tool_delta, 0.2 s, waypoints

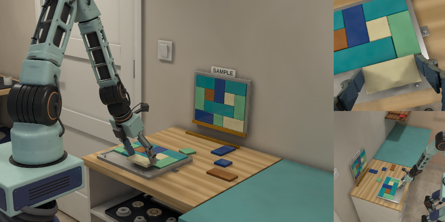R -78 587 1452, 31 89 34, 74 0 -67, 98. Base. Camera 640, 0 28 96, 100 -2 0

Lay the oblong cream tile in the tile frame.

R500500500500500501490 B500500500
